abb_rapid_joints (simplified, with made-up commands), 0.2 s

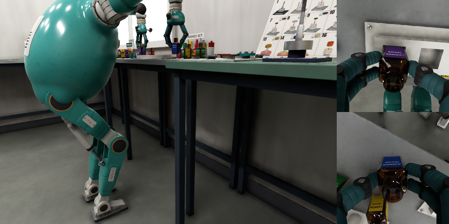R joints 137 102 -95 135 110 -86 -60, 365 -284 933, 0 0 -100, -49 87 0, 31, tips 0 -25 145, 12 23 147, -12 23 146. L joints 133 69 -87 125 -71 82 -7, 403 124 928, 0 0 -100, 3 -100 0, 31, tips 0 25 145, 12 -22 147, -12 -23 146. Torso joints 371. Base. Camera -270 -1100 883, 56 78 -28, 81 -58 -2
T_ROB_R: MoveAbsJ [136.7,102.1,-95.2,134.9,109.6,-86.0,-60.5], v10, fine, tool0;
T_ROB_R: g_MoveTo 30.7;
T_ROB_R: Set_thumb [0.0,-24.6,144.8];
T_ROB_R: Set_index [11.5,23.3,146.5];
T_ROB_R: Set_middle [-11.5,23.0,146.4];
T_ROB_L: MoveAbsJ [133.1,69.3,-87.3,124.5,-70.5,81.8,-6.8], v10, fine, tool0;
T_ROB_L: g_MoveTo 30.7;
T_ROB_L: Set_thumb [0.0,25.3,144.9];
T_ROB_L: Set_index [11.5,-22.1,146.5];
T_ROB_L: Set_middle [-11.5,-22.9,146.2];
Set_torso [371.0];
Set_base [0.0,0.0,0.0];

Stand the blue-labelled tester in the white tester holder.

T_ROB_R: MoveAbsJ [141.2,91.9,-97.6,133.1,111.7,-83.3,-46.2], v300, fine, tool0;
T_ROB_R: g_MoveTo 15.9;
T_ROB_R: Set_thumb [0.0,-9.0,139.4];
T_ROB_R: Set_index [11.5,11.8,142.9];
T_ROB_R: Set_middle [-11.5,11.8,143.2];
T_ROB_L: MoveAbsJ [132.3,69.0,-87.8,125.0,-71.7,80.9,-6.4], v50, fine, tool0;
T_ROB_L: g_MoveTo 16.0;
T_ROB_L: Set_thumb [0.0,9.8,139.6];
T_ROB_L: Set_index [11.5,-9.2,142.5];
T_ROB_L: Set_middle [-11.5,-11.5,142.6];
